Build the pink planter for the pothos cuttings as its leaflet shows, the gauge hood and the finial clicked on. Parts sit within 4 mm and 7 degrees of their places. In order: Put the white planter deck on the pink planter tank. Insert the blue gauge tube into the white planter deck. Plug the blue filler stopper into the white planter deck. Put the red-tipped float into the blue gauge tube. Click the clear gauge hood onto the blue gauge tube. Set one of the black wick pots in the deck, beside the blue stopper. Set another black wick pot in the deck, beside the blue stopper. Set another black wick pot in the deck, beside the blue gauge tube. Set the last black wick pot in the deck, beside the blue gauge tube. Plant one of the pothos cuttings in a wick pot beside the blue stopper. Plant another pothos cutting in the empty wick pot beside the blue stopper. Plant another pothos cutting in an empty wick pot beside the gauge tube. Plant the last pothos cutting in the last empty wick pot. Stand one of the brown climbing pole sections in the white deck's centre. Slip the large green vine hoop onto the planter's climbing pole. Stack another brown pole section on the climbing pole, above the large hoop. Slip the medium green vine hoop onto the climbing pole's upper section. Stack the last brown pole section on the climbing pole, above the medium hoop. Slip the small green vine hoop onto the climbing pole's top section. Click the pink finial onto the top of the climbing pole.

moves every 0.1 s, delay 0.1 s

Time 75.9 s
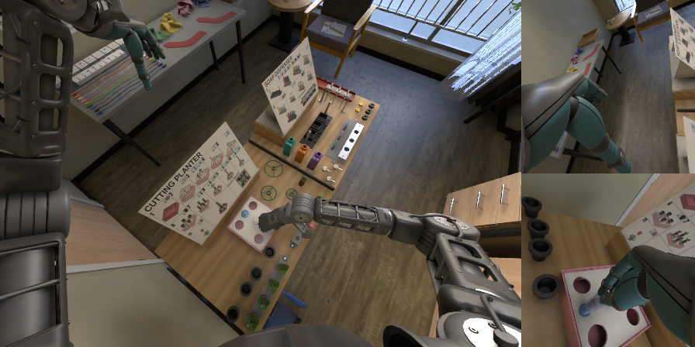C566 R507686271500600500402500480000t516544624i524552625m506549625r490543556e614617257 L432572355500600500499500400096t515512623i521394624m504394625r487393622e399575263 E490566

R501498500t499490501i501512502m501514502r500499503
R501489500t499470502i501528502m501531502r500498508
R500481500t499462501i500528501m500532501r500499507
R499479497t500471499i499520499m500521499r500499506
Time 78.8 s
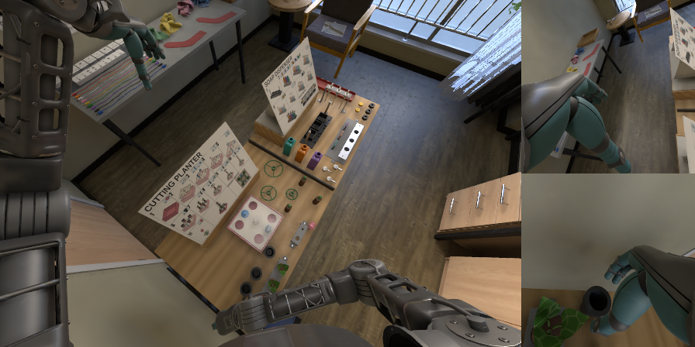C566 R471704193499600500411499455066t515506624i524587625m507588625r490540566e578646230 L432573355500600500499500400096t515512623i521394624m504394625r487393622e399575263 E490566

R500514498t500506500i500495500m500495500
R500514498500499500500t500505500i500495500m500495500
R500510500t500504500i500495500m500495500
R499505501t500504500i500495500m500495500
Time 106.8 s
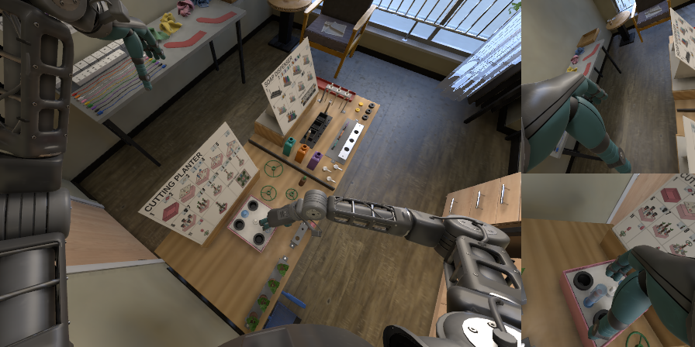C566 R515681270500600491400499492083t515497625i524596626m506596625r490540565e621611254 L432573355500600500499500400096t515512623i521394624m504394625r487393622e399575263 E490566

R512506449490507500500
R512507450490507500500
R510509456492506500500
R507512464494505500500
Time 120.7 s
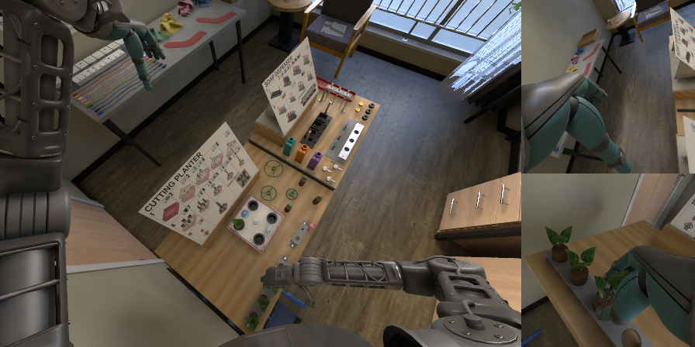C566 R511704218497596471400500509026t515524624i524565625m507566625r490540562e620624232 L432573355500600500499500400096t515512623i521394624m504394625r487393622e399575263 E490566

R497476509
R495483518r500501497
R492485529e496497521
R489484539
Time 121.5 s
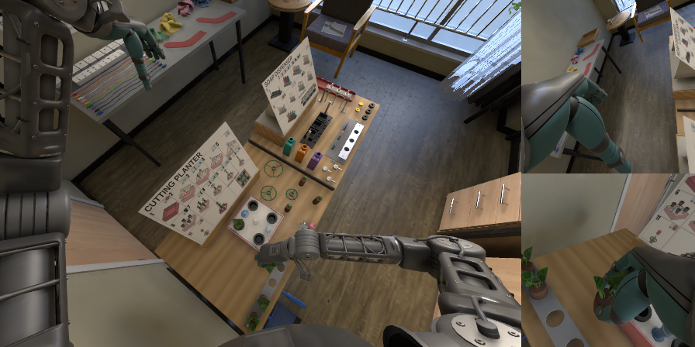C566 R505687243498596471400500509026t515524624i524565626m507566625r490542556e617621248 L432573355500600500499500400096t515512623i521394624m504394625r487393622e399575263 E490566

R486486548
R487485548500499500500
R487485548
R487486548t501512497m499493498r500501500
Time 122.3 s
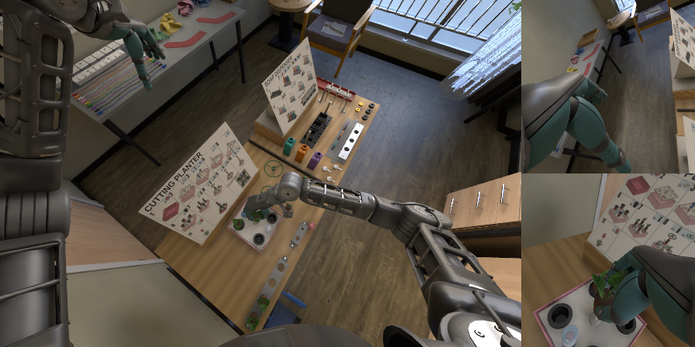C566 R494676283498595470400500508026t515524624i524565626m506566625r490543556e602619266 L432573355500600500499500400096t515512623i521394624m504394625r487393622e399575263 E490566

R490505535
R493515525
R496525513
R498531504e490507498
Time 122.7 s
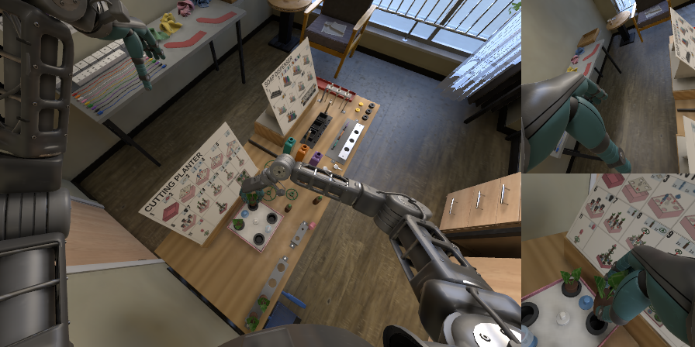C566 R489679299498595470400500507025t515524624i524564625m506566625r490543556e591620271 L432573355500600500499500400096t515512623i521394624m504394625r487393622e399575263 E490566

R500529500e493506497
R501522501
R501512500
R500504499
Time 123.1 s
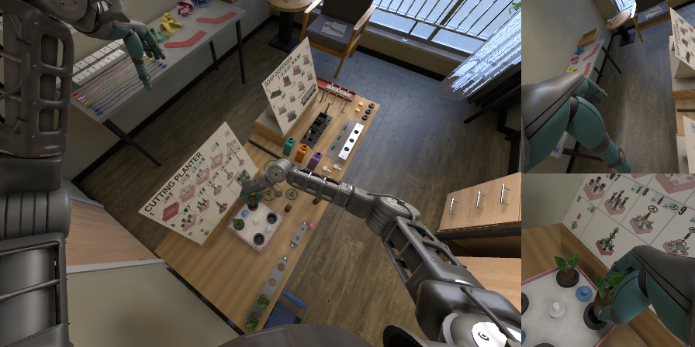C566 R489689300498595470400501508025t515524624i524564625m506566625r490543556e589622270 L432573355500600500499500400096t515512623i521394624m504394625r487393622e399575263 E490566

hold
hold
R499501500501497499500
R499502500501495498500
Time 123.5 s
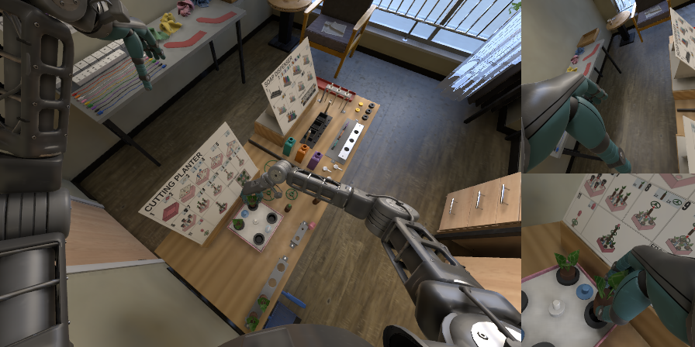C566 R489691299499596471400501506025t515524624i524564625m506566625r490543556e588623270 L432573355500600500499500400096t515512623i521394624m504394625r487393622e399575263 E490566

R498502500501495498500
R499504500501495498500
R500509500
R500513500
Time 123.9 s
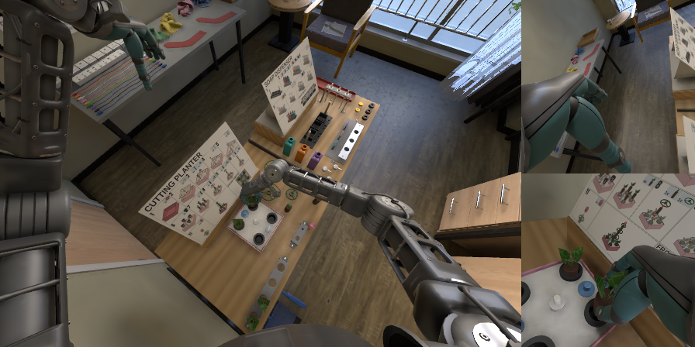C566 R489693300503596472400503499025t515524624i524564625m506566625r490543556e585623271 L432573355500600500499500400096t515512623i521394624m504394625r487393622e399575263 E490566

R500516499
R500518500
R500516500
R500512500
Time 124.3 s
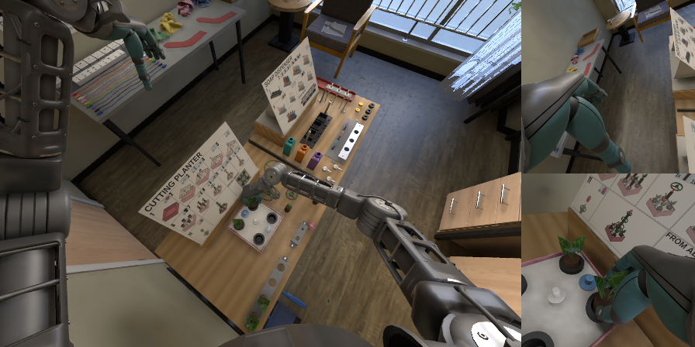C566 R489700299503596472400503499025t515524624i524564625m506566625r490543556e582625270 L432573355500600500499500400096t515512623i521394624m504394625r487393622e399575263 E490566

R500508500
R500505500
hold
R500501500
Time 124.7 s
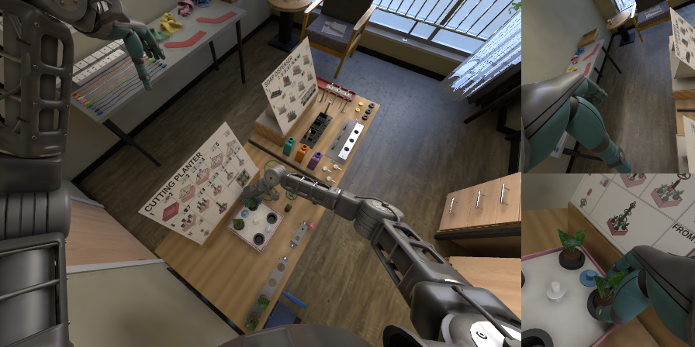C566 R489703299503596472400503499025t515524624i524564625m506565625r490543556e581626269 L432573355500600500499500400096t515512623i521394624m504394625r487393622e399575263 E490566

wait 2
R500500500t500508498i500496499m500496499
Rt500501500i500500501m500500501
R500499500t500498500i500502500m500502500
Rt500496500i500504500m500504500
Rt500490500i500513499m500512499r500499502
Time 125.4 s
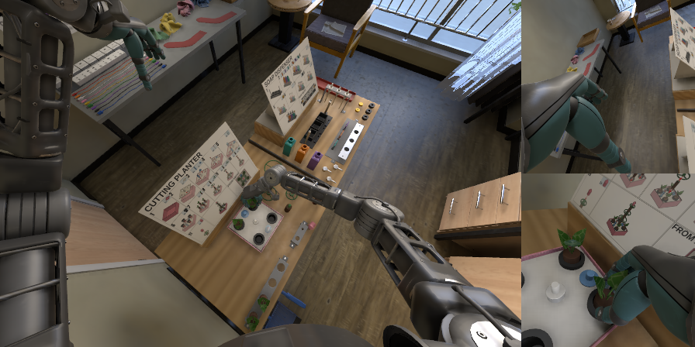C566 R489702299503596472400503499029t515522624i524566626m506567626r490543556e581626269 L432573355500600500499500400096t515512623i521394624m504394625r487393622e399575263 E490566

Rt500479500i500524500m500523500r500498506
Rt500478500i500526500m500525500r500497507
R500499500t500486500i500517500r500499506
Rr500500504
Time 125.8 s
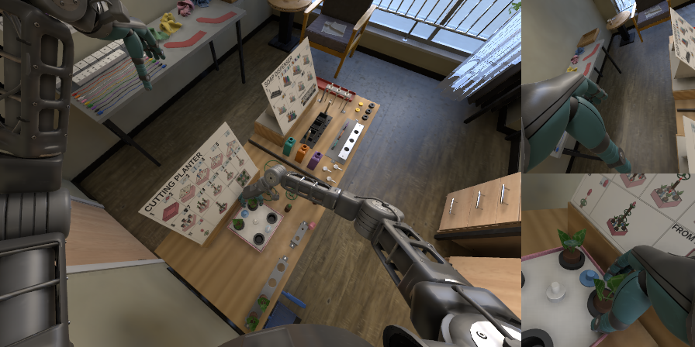C566 R489702299503596472400503499077t515500625i524593626m506592626r490540562e581626269 L432573355500600500499500400096t515512623i521394624m504394625r487393622e399575263 E490566

R500498501
R500490503
R499479506r500500501
R499467510
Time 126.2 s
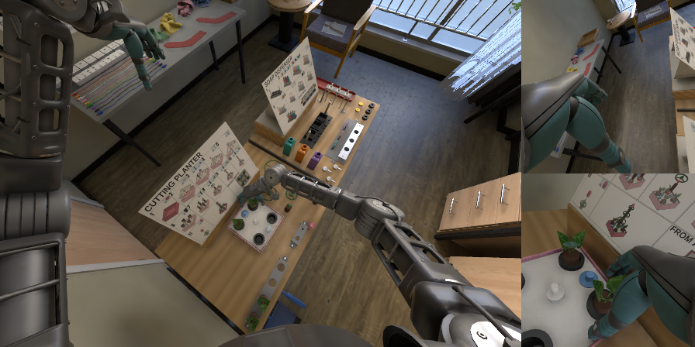C566 R489699300503596472400503499083t515498625i524596626m506596625r490541565e582624270 L432573355500600500499500400096t515512623i521394624m504394625r487393622e399575263 E490566

R499459512e507484513
R500460511
R500467507499501500500
R501479494
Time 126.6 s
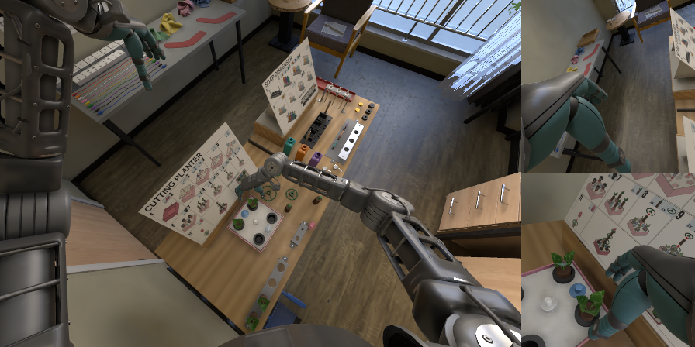C566 R488685305503596473400503499083t515498625i524596626m506596625r490541566e585620274 L432573355500600500499500400096t515512623i521394624m504394625r487393622e399576263 E490566

R503489480500502500500
R507497465500503500500
R508501454499504501500
R509503448499505501500
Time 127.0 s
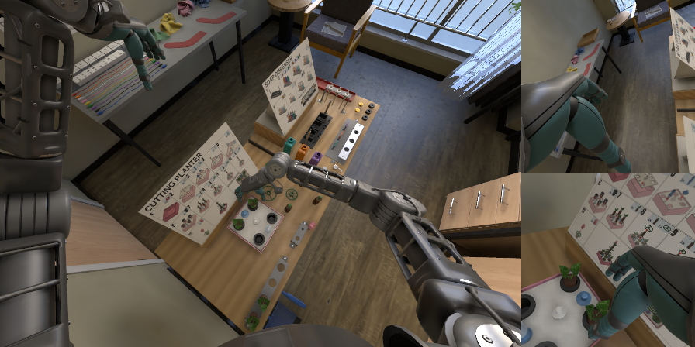C566 R490679294502596472400503504083t515498625i524596626m506596625r490541566e595620270 L432573355500600500499500400096t515512623i521394624m504394625r487393622e399576263 E490566

R509503447500505501500
R509504446500505500500
R509504445499506500500e523503478
R509504446499506501500e522503477
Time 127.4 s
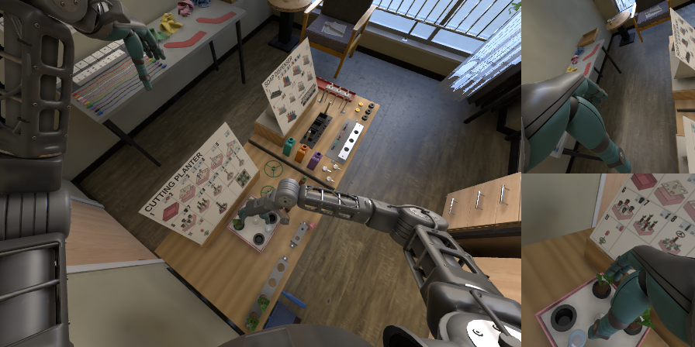C566 R494680274499596472401502511083t515498625i524596626m506596625r490541566e604621262 L432573355500600500499500400096t515512623i521394624m504394625r487393622e399576263 E490566

R510505446499506501500
R510505446500506501500
R509504446500506501500
R509504446500505500500
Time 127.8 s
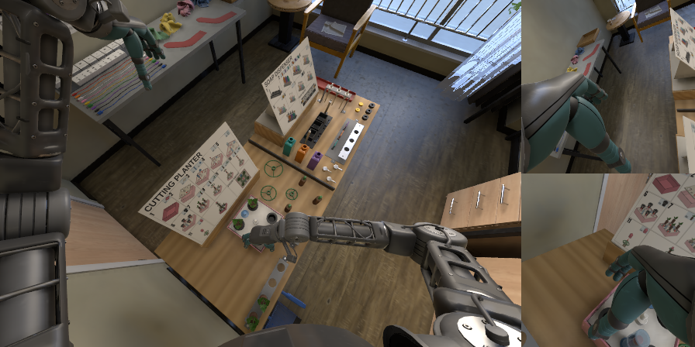C566 R498681247494596472402501522083t515498625i524596626m506596625r490541566e615623246 L432572355500600500499500400096t515512623i521394624m504394625r487393622e399575263 E490566

R509504446500505500500
R509505446500505500500
R509507448500505501500
R507508455500504501500
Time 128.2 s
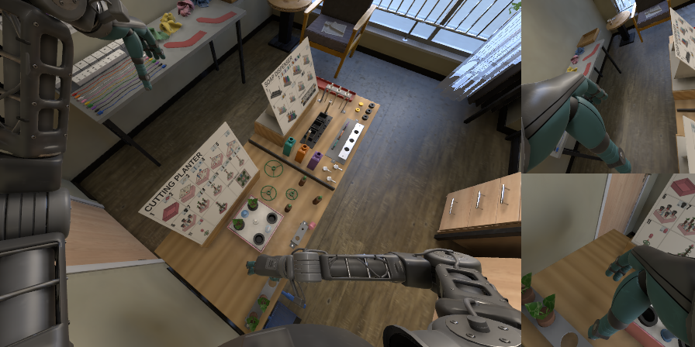C566 R501683226492596472404501529083t515498625i524596626m506596625r490541566e619625234 L432572355500600500499500400096t515512623i521394624m504394625r487393622e399575263 E490566

R506510464500503500500
R503514478500502500500
R501516490
R500511497
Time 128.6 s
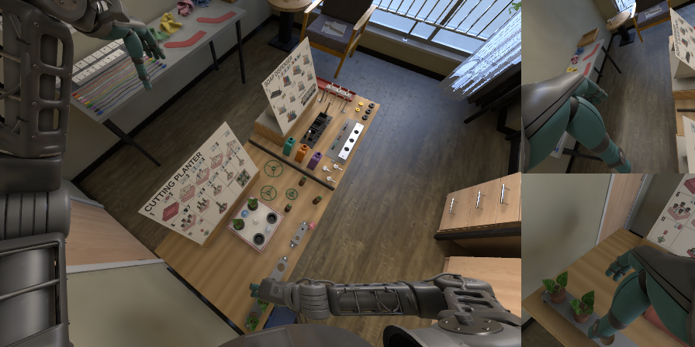C566 R504687210490596472406500534083t515498625i524596626m506596625r490541566e621625221 L432573355500600500499500400096t515512623i521394624m504394625r487393622e399575263 E490566

hold
hold
hold
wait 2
R500499501
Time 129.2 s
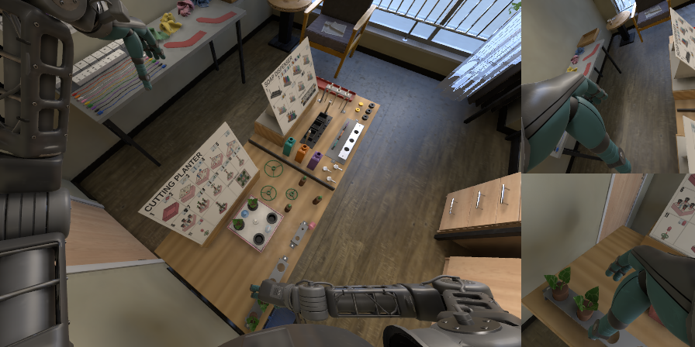C566 R504690209490596472406500534083t515498625i524596626m506596625r490541566e621626220 L432573355500600500499500400096t515512623i521394624m504394625r487393622e399575263 E490566

hold
hold
hold
R499511496500501500500t500504500i500497500m500495500
R498521492
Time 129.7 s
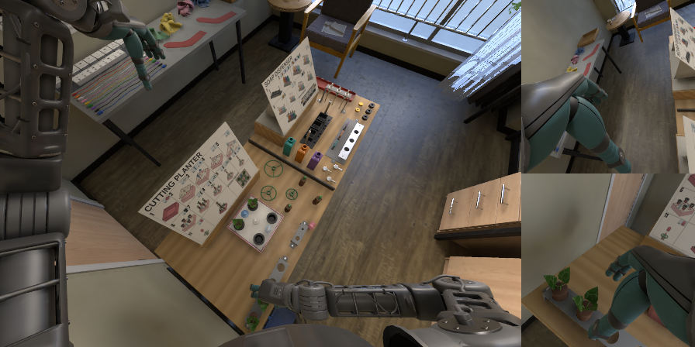C566 R503690210490596473406500534083t515498625i524596626m506596625r490541566e620626220 L432572355500600500499500400096t515512623i521394624m504394625r487393622e399575263 E490566

R497523490500501500500i500497500m500495500
R498521493t500503499i500497499m500495500
R498519495t500503500m500495500
R498518495t500504500i500496500m500495500
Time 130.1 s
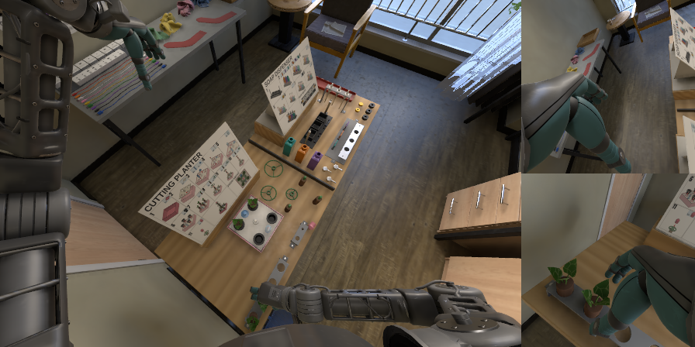C566 R502699206490596473406500535073t515502625i524592626m506590625r490541566e618628217 L432573355500600500499500400096t515512623i521394624m504394625r487393622e399575263 E490566

R498516495t500505500i500494500m500495500
R499514496i500494500m500495500
R499512497t500504500i500495500m500495500
R498509497t500505500i500495500m500495500
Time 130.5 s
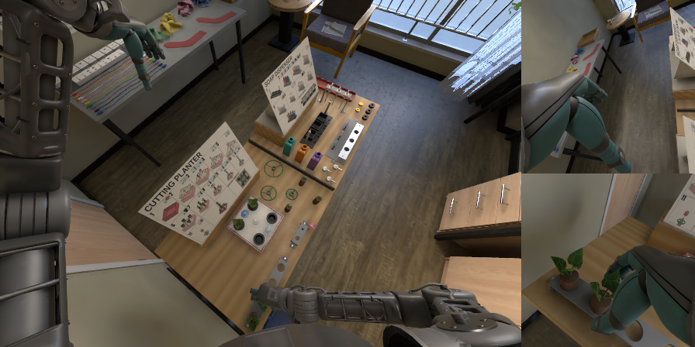C566 R502706204490596473406500535061t515508624i524585625m506583625r490541566e616630215 L432573355500600500499500400096t515512623i521394624m504394625r487393622e399575263 E490566

R499505498t500505500i500495500m500495500
Rt500504500i500495500m500495500
Rt500504500i500495500m500495500
Rt500504500i500495500m500495500
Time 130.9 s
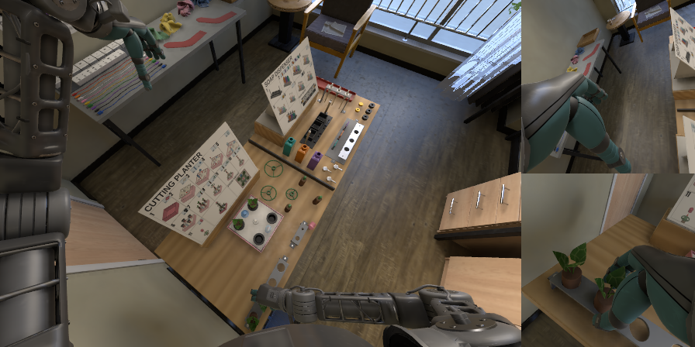C566 R501708203489596473406500535049t515513624i524579625m506576625r490541566e614631214 L432573355500600500499500400096t515512623i521394624m504394625r487393622e399575263 E490566

Rt500504500i500495500m500495500
Rt500504500i500495500m500495500
Rt500504500i500495500m500495500
Rt500504500i500495500m500495500
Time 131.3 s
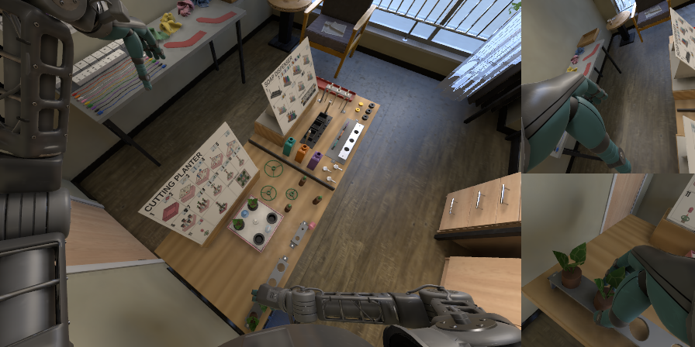C566 R501708203490596473406500535039t515518624i524573625m506570625r490541566e614631214 L432573355500600500499500400096t515512623i521394624m504394625r487393622e399575263 E490566

Rt500505500i500495500m500495500
Rt500505500i500495500m500500499
Rt500505500i500495500m500501500
Rt499500500i500495500
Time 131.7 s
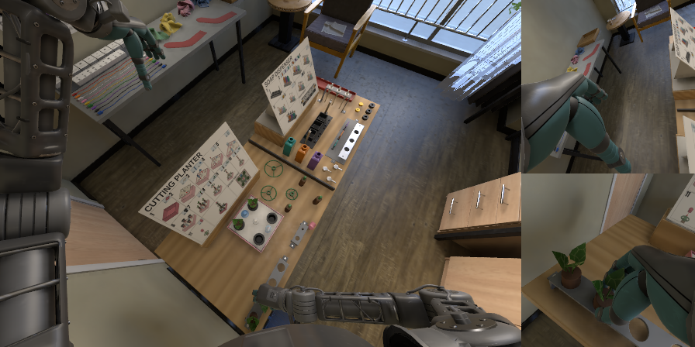C566 R501708203489596473406500535029t515522624i524567625m506567626r490541566e614631214 L432572355500600500499500400096t515512623i521394624m504394625r487393622e399575263 E490566

Rt500505499i499497499m500495499
R500499500t501512497i499495498m500493498r500500497
R501490500t502510498i499496499m500495499e503497504
R501479500t502511497i499495498m500495498r500500497
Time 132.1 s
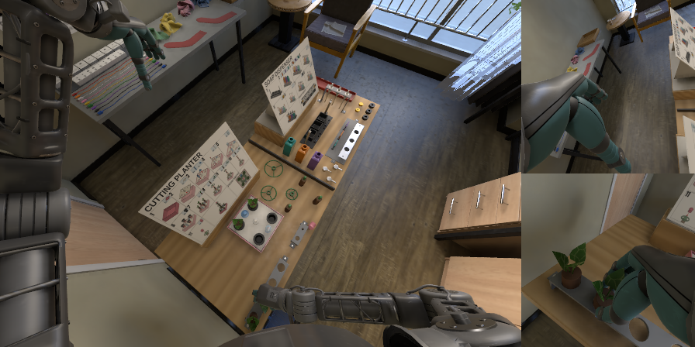C566 R501708203490596473406500535027t515524624i524565625m506566625r490541565e615631214 L432573355500600500499500400096t515512623i521394624m504394625r487393622e399575263 E490566

R500472501t501512497i499494498r500500497
R499471502m500494498
R498476511r500500497
R498483523r500500497
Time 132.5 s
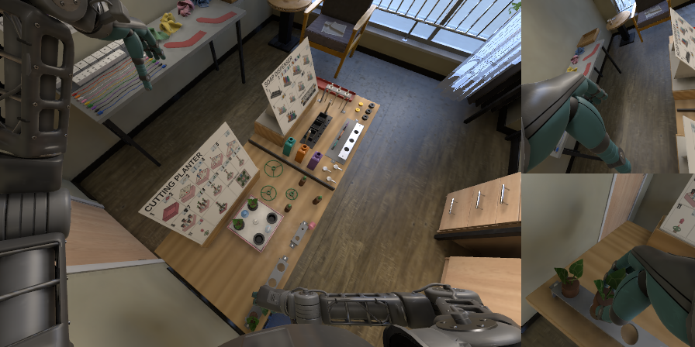C566 R501696204490596473406500535026t515524624i524565625m506566625r490541561e618629217 L432573355500600500499500400096t515512623i521394624m504394625r487393622e399575263 E490566

R496487537t501513498
R496489546500499500500t501513497r500501497
R495490551i499493498
R495491553t501514497m499493498
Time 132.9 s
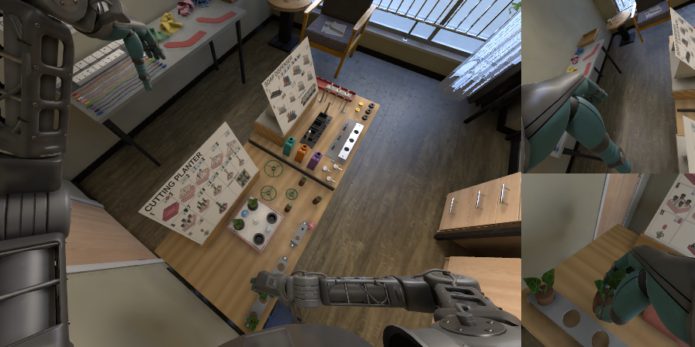C566 R500691221490596473406500534026t515525624i524565625m507566625r490541557e617628229 L432573355500600500499500400096t515512623i521394624m504394625r487393622e399575263 E490566

R495491553m499493497r500501499
R495490553500499500500
R495491552t501515496e493491535
R495492550
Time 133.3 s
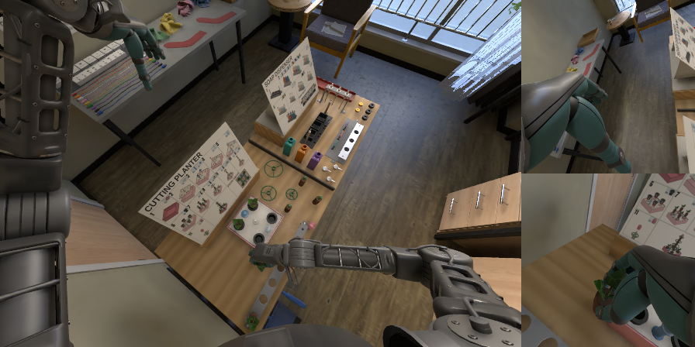C566 R498688241490596473406500533026t515525624i524565625m506566625r490542556e615626240 L432573355500600500499500400096t515512623i521394624m504394625r487393622e399575263 E490566

R496497542
R497503532i499492498
R499510517t501516496m500492497
R500514506
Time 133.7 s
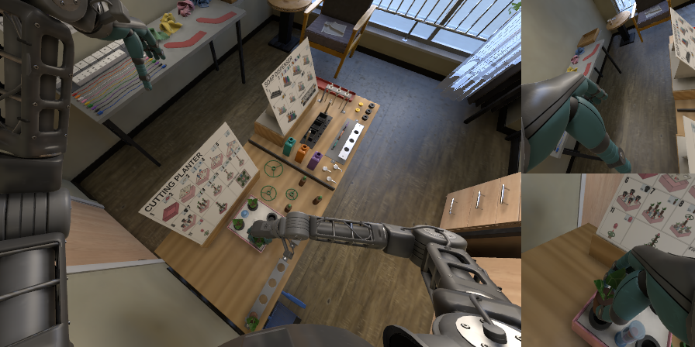C566 R496686260491596472406500533026t515525624i524565625m506566625r490543556e612623251 L432573355500600500499500400096t515512623i521394624m504394625r487393622e399575263 E490566

R500510500
hold
hold
hold
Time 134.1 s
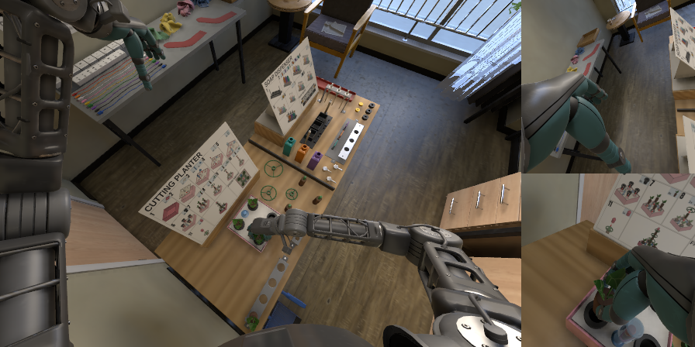C566 R496690261490596472406500533025t515525624i524565625m506566625r490543556e611624251 L432573355500600500499500400096t515512623i521394624m504394625r487393622e399575263 E490566

hold
R500501500
R500501500500499499500
R500502499501497498500
R500502499501495498500
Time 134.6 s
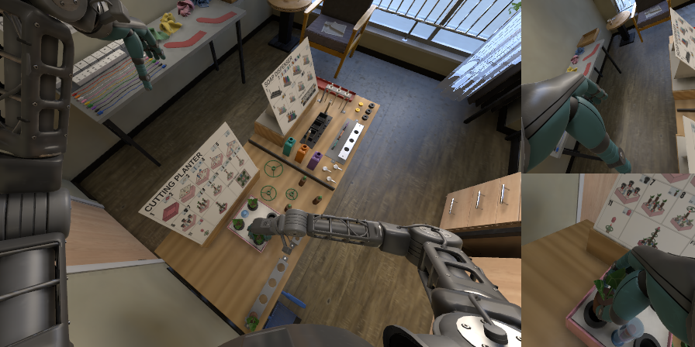C566 R496691261491596472405501532025t515525624i524565625m506566625r490543556e610624251 L432573355500600500499500400096t515512623i521394624m504394625r487393622e399575263 E490566

R500503499501495498500
R500506500501496498500
R499511499
R499515500
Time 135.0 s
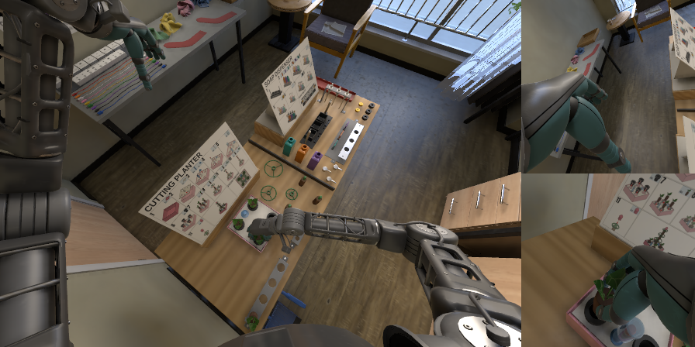C566 R497692261496596474403503526025t515525624i524565625m506566625r490543556e609624253 L432573355500600500499500400096t515512623i521394624m504394625r487393622e399575263 E490566

R500517500
R501517500
R500514500
R500510500
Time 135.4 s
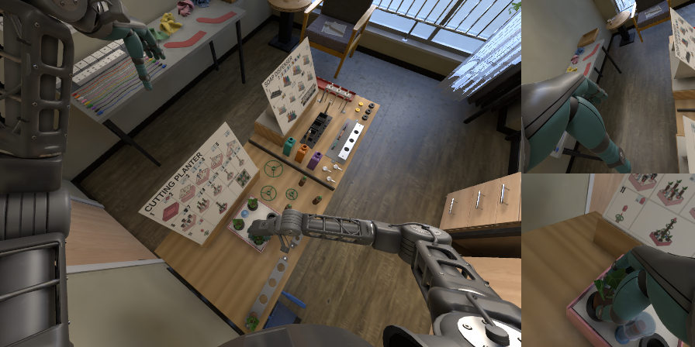C566 R497700261496596474403503526025t515525624i524565625m506566625r490543556e606626252 L432573355500600500499500400096t515512623i521394624m504394625r487393622e399575263 E490566

R500507500
R500504500
hold
hold
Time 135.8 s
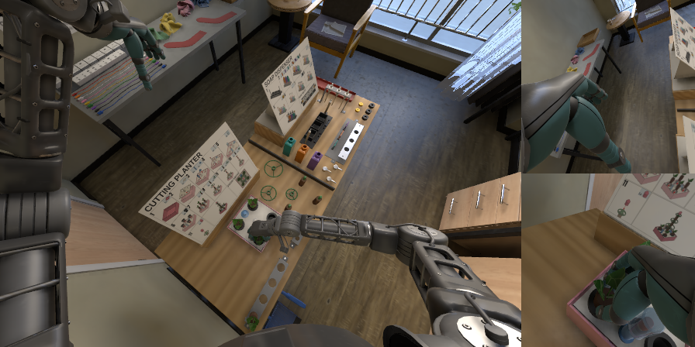C566 R496703261496596474403503526025t515525624i524565625m506566625r490543556e606627252 L432573355500600500499500400096t515512623i521394624m504394625r487393622e399575263 E490566

Rt501508498i499496499m500497499
R501500500t500501500i500500501m500499500
Rt500498500i500502500m500502500
R500500500t500496500i500504500m500504500
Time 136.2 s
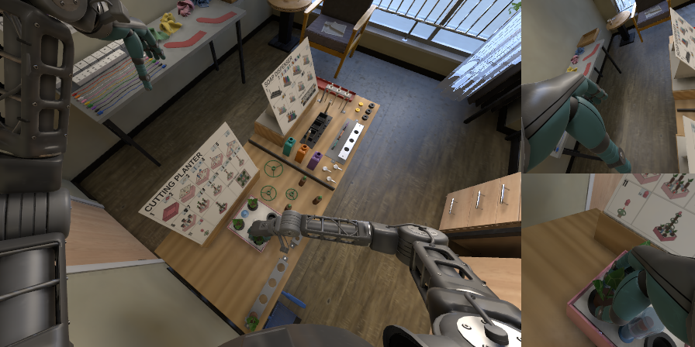C566 R497703261496596474403503526028t515523624i524566626m506566625r490543556e606627252 L432573355500600500499500400096t515512623i521394624m504394625r487393622e399576263 E490566

Rt500491500i500512499m500512500r500499502
R499499500t500479500i500523500m500527500r500499505
R500499500t500478500i500525500m500531500r500498508
Rm500522499
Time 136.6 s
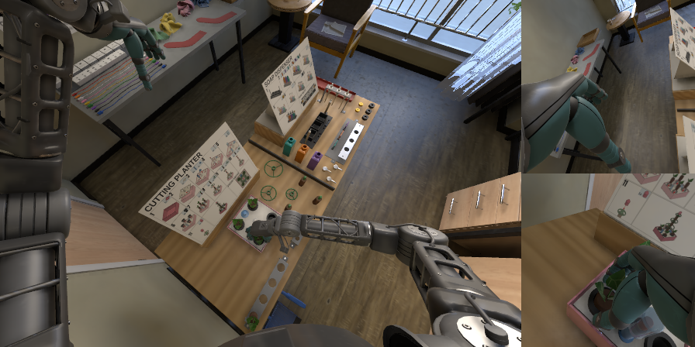C566 R496702261496596474403503526071t515504625i524589626m506592625r490541561e606627252 L432573355500600500499500400096t515512623i521394624m504394625r487393622e399575263 E490566

Rm500505500r500499505
R500498501m500497501
R500489503
R501479506
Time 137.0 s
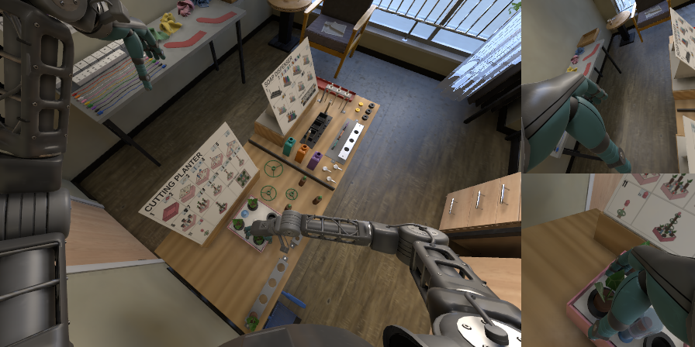C566 R497700261496596474403503526084t515497624i524596625m506597626r490540566e607626252 L432573355500600500499500400096t515512623i521394624m504394625r487393622e399575263 E490566

R501468509
R501462510
R502465508
R501473502
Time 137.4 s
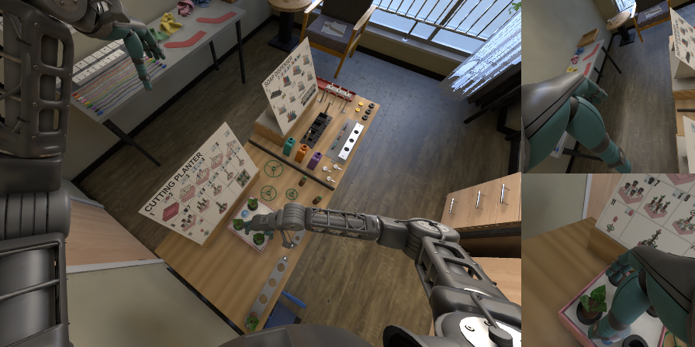C566 R497687265496597474403503526084t515497624i524596625m506596626r490540566e609623255 L432573355500600500499500400096t515512623i521394624m504394625r487393622e399575263 E490566

R500486489
R499498474500501500500
R498504459
R498506451499501501500
